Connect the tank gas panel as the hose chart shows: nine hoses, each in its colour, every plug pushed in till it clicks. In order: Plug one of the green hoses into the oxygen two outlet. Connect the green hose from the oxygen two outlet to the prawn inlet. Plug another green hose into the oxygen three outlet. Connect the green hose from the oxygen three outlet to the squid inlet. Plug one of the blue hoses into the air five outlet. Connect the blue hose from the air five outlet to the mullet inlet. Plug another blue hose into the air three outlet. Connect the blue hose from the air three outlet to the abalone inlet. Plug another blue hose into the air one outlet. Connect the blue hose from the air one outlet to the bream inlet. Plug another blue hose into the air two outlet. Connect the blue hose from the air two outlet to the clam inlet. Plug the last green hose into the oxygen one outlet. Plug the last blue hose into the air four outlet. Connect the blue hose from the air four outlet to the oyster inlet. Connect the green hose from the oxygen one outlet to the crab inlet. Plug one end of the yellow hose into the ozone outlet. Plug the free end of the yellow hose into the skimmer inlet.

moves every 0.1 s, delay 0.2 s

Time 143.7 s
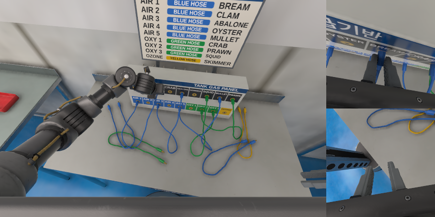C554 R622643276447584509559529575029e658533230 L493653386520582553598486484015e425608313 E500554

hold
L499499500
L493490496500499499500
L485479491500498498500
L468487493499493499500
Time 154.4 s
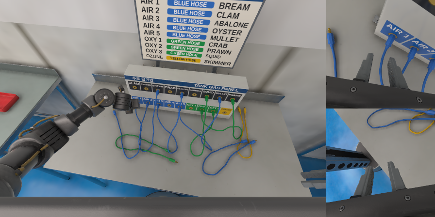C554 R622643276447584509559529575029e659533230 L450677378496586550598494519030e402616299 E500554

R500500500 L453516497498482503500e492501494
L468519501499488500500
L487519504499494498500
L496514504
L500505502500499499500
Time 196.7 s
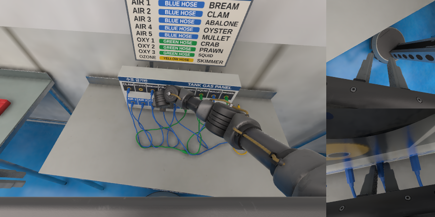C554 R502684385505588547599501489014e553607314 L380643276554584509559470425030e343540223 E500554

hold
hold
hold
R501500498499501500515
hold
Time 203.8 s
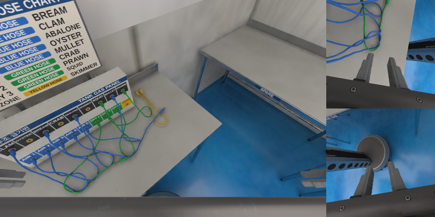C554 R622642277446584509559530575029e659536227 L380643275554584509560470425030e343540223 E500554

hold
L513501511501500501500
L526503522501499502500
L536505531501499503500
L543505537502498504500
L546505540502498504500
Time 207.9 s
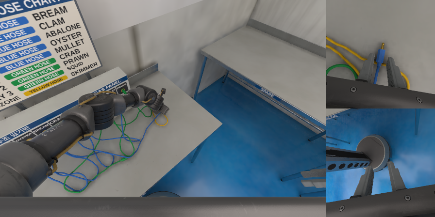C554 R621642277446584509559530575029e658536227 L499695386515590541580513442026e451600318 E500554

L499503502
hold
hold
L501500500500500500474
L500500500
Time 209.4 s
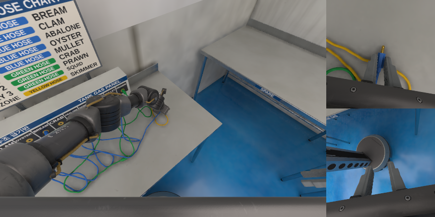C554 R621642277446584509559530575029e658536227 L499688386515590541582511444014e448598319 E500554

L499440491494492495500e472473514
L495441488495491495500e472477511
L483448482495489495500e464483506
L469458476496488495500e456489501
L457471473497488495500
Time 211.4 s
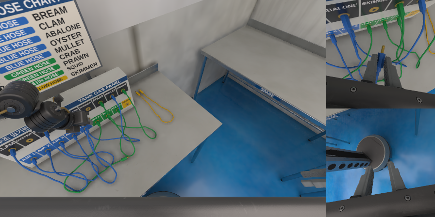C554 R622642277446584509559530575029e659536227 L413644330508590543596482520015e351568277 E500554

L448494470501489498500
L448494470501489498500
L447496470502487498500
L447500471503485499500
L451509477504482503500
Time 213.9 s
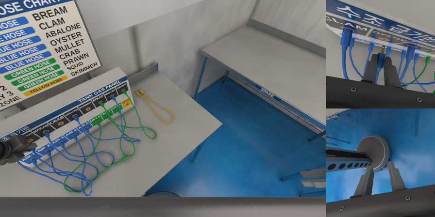C554 R622642277446584509559530575029e659536227 L362653309489589543575479562015e341552237 E500554

L494499508
L496500505
hold
L499499503
hold
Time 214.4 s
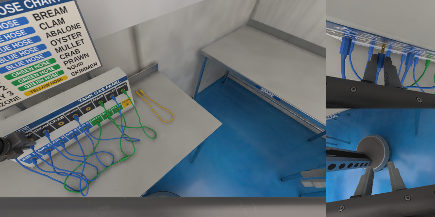C554 R622642277446584509559530575029e659536227 L360653311489590543575479563015e341552238 E500554

L500499503
L498499505
R500500500 L495498508
L493499511
L492499512
L492499512
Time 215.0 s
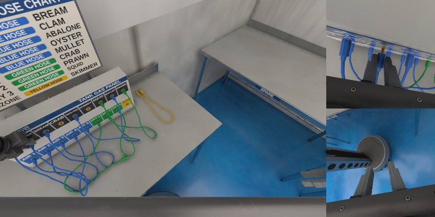C554 R622642277446584509559530575029e659536228 L359653313490590542575479563015e341553240 E500554

L491499514
L491499514
hold
hold
L498499505
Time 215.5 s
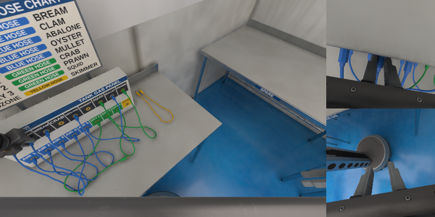C554 R621642277446584509559530575029e658536228 L357653315491591541575480562015e340553241 E500554

L501499501
L502499500
L502499500
hold
hold
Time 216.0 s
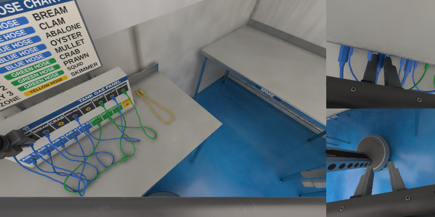C554 R622642277446584509559530575029e659536227 L358653313489590543575479563015e341553239 E500554

L501499500500500500500
hold
hold
hold
hold
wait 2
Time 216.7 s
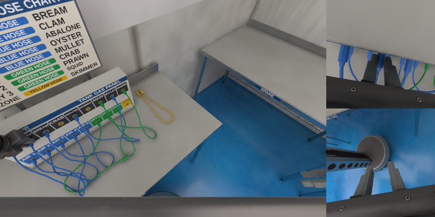C554 R622642277446584509559530575029e659536227 L358653314489590543575479563015e341553239 E500554

hold
L500499499500500500515
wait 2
R500500500 L500500500
hold
L503493497501503500500
L508481491501508500500
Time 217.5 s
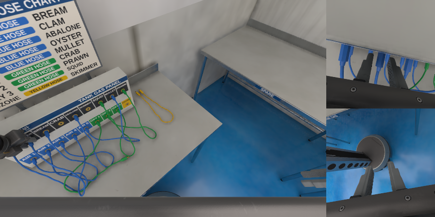C554 R622642277446584509559530575029e659536227 L358653314489590543575479563030e341553239 E500554

L519478487500516500500
L532486488500524501500
L543496491501530502500
L551505493501533502500
L556511494502533502500
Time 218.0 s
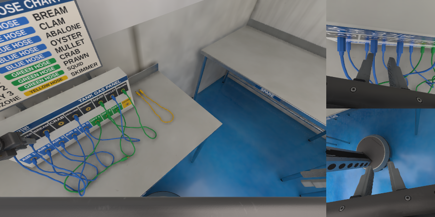C554 R621642277446584509559530575029e659536228 L369645309500589545590480539030e341548234 E500554

L557514494502532503500
L558514494503532503500
L559513493503533502500
L558513493504533502500
L557514493504532502500
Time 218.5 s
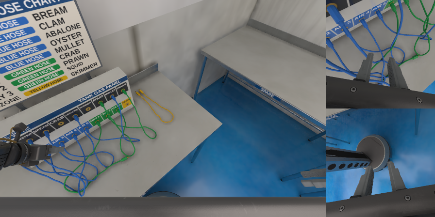C554 R622642277446584509559530575029e659536227 L400652305523588541596485478030e341558245 E500554

L556517494504532502500e511533537
L554520495504533502500e515534540
L545525498505531504500e519535538
L536533501506527506500e521536534
L524533502506521507500
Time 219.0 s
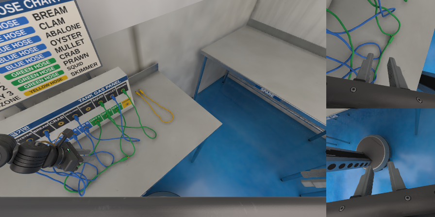C554 R622642277446584509559530575029e659536227 L430661302541587528566493425030e348577264 E500554

L513526503505514506500
L505516503503508503500
L501507501501503501500
hold
hold
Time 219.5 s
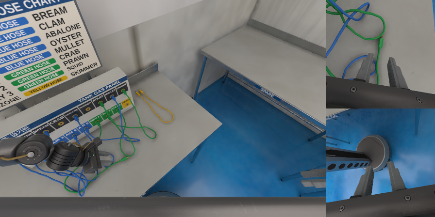C554 R622642277446584509559530575029e659536227 L439675303540589523541505409030e355587272 E500554

hold
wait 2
L500499499
hold
hold
L501502501500500500496
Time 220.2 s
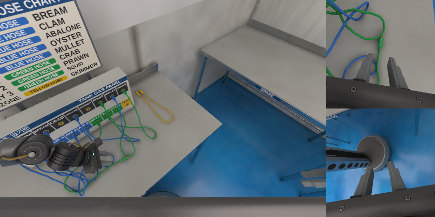C554 R622642277446584509559530575029e659536227 L439675303540589523541505409030e355587272 E500554

L506513504499499501500
L512524507499498503500
L515530508499497504500
L515531509499497504500
L513529508499498503500
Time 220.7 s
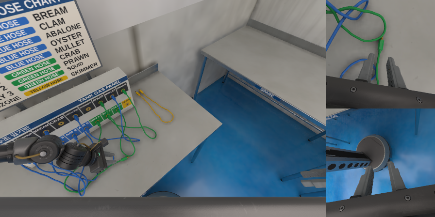C554 R622642277446584509559530575029e659536227 L444684306537590523543505410026e361595277 E500554

L511525506
L508519504500499501500e513512507
L505513503
L503508503
L501505501
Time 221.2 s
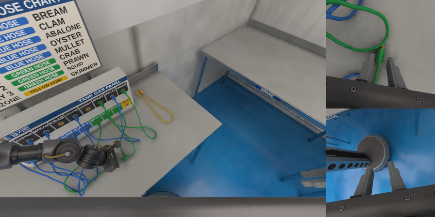C554 R622642277446584509559530575029e659536227 L449696309533592523545506411026e369603281 E500554

L501502500
hold
hold
L500500500500500500474
hold
hold
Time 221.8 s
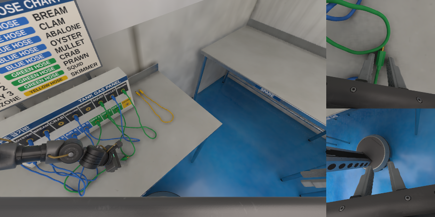C554 R622642277446584509559530575029e659536227 L450697309533592523545506411026e370604281 E500554

hold
hold
hold
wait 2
L488492494499500500500
L478483488498498499500
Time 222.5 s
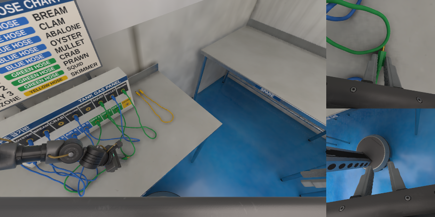C554 R622642277446584509559530575029e659536227 L450698309533592523545506411014e370604281 E500554

L482467485494493495500
L491453484490487491500
L494446488488481489500
L494446493488477488500e477464489
L486453500490473488500
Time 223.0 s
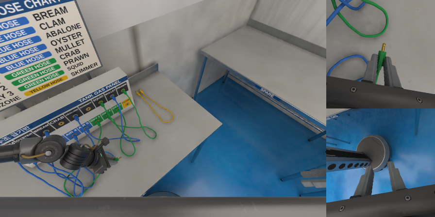C554 R622642277446584509559530575029e659536227 L442678303540590518561489421014e358591275 E500554

L475461507493470489500
L467468512495469490500
L462473516497468491500
L459477518498468493500
L457480519499468494500
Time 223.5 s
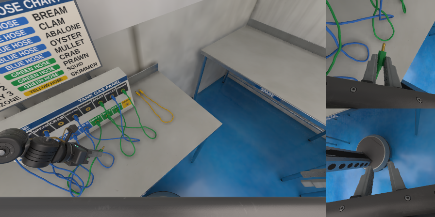C554 R622642277446584509559530575029e659536227 L428657307544584531588467467014e346572260 E500554

L457481520500467494500
L457483520501467494500
L457486520501467496500
L459490520501468497500
L466498521500470500500
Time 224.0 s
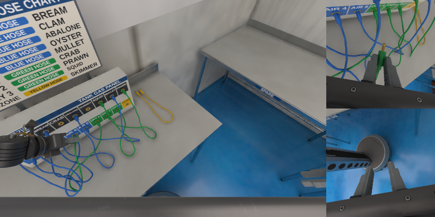C554 R622642277446584509559530575029e659536227 L404647317526581553587456524014e341560246 E500554

L472506521499473502500
L480512519499481502500
L488514514499490501500
L494509507
hold
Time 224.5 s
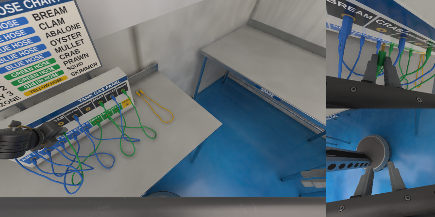C554 R622642277446584509559530575029e659536227 L391651327502581558570457557014e342564251 E500554

hold
hold
hold
hold
hold
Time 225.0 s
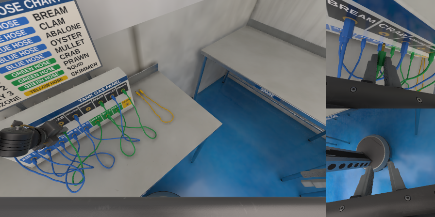C554 R622642277446584509559530575029e659536227 L390651327501581558570458558014e343564252 E500554

hold
L500500500
hold
hold
hold
hold
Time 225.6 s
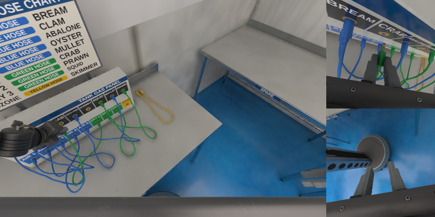C554 R622642277446584509559530575029e659536227 L390651327501581558570458558014e343564252 E500554

L498503502501499500500
L497506504501499501500
L497505504
L496503505
L495501506
L495500506
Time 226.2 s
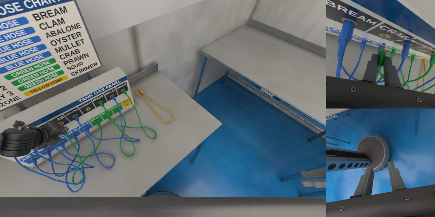C554 R622642277446584509559530575029e659536227 L389653329500581559570458558014e343566253 E500554

L494500506
L494500507
L494500508
L493499509
L491499511
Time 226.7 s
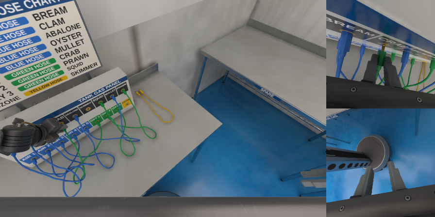C554 R622642277446584509559530575029e659536227 L386654332500581559570458558014e343566254 E500554

L490499513
L490500513
L489500515
L489500514
hold
